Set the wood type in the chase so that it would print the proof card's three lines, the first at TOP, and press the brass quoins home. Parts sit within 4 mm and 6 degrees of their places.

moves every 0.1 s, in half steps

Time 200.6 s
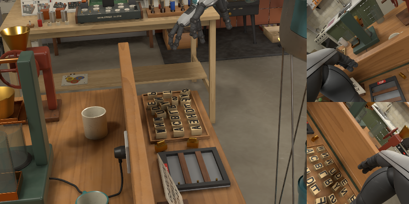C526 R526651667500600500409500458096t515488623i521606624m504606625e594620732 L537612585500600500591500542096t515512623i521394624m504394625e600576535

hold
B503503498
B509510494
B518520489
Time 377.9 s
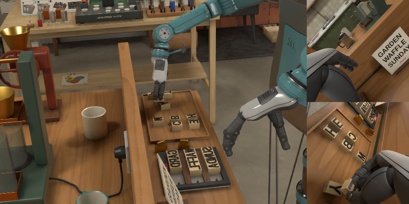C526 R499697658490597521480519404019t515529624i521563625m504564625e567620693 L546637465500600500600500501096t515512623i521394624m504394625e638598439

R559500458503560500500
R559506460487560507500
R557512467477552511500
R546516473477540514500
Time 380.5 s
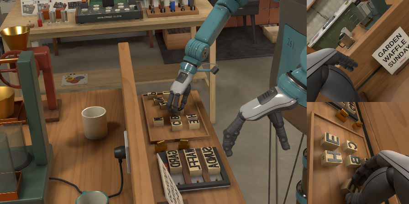C526 R515706648490599510436501423028t515525624i521568626m504568626e576613699 L546637465500600500600500501096t515512623i521394624m504394625e638598439

R500462500501498499500
R499460499504486496500
R497466500507472490500
R497478500512458486500
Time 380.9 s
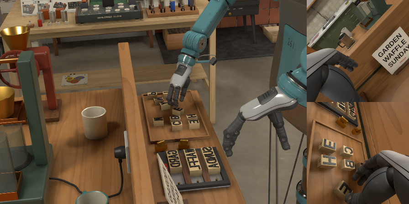C526 R514699648491599512441504419028t515525624i521568626m504568626e574606700 L546637465500600500600500501096t515512623i521394624m504394625e638598439

R499490499514448486500
R502496496514436486500
R501496499514428489500
R500496500510424490500
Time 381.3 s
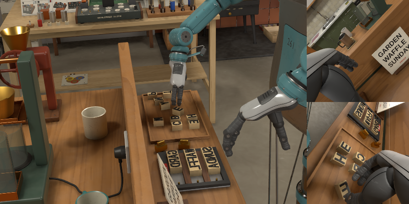C526 R515697648494598520486519403028t515525624i521568626m504568626e571613698 L546637465500600500600500501096t515512623i521394624m504394625e638598439

R500500503504424490500
R500502503496424490500
R498504504489424488500
R498510504486426486500
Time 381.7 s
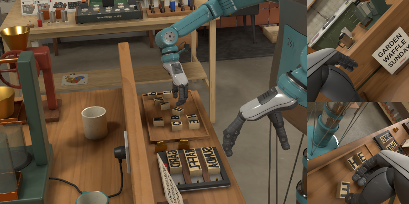C526 R514697648491598515535517408028t515525624i521568626m504568626e565621691 L546637465500600500600500501096t515512623i521394624m504394625e638598439

R498516504486432483500
R498520504489448483500
R498520504493462487500
R499512501496480493500
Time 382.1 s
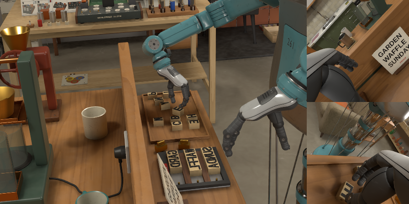C526 R514700649499600501575501433028t515525624i521568626m504568626e556629681 L546637465500600500600500501096t515512623i521394624m504394625e638598439

R500504500500492497500
hold
hold
hold
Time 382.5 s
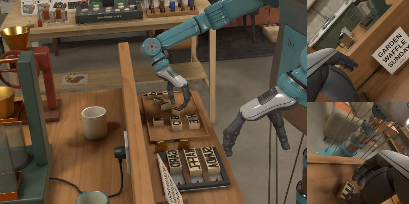C526 R514701649501600501577500436028t515525624i521568626m504568626e555630680 L546637465500600500600500501096t515512623i521394624m504394625e638598439

R500504503500498500500t501496500i500504500m500504500
R498506504499496501500t501494500i500506500m500506500
R497504503499496501500
R499504501t500497500
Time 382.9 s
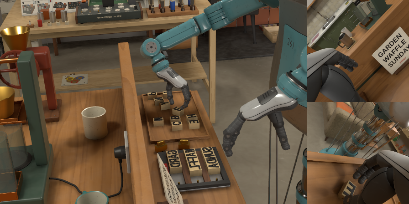C526 R514702649500600500578500438039t515520624i521574626m504574626e555630680 L546637465500600500600500501096t515512623i521394624m504394625e638598439

R500512500
R501520499
R500522500
R501518501
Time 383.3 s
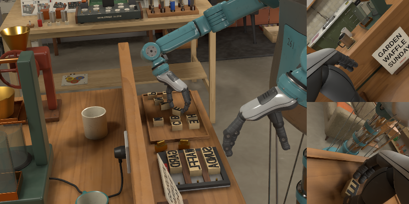C526 R514706649500600500578500438040t515519624i521574626m504574626e555631678 L546637465500600500600500501096t515512623i521394624m504394625e638598439

hold
R500502500
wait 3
Rt500506500i500494500m500494500
hold
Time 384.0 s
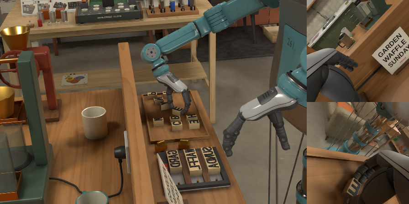C526 R514706649500600500578500438038t515520624i521573626m504573626e555632678 L546637465500600500600500501096t515512623i521394624m504394625e638598439

Ri500494500m500494500
Ri500497499m500499499
Rt500509498i500494498m500498498
Rt501516496i500491497m500496498
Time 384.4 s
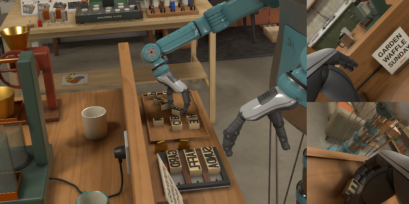C526 R514706649500600500578500438033t515522625i521569625m504570625e555632678 L546637465500600500600500501096t515512623i521394624m504394625e638598439

Rt501517496i499490498m500495499
Rm501494499
R500498500
R500494500i500489497
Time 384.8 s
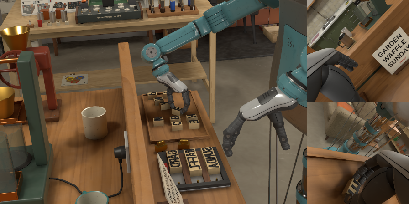C526 R514706649500600500578500438031t515523624i521569626m504570625e555632678 L546637465500600500600500501096t515512623i521394624m504394625e638598439

R500480500
R500464500
R502458490501506501500
R502466473503516503500e508480520
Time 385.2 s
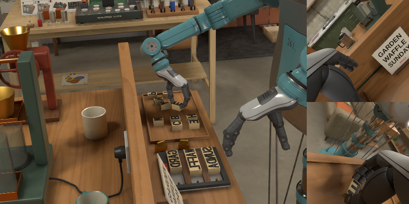C526 R514700648499600501577501437031t515523624i521569625m505570625e556629681 L546637465500600500600500501096t515512623i521394624m504394625e638598439

R504480452506532506500
R505490429507546507500
R506496411510556507500
R507498400511564506500
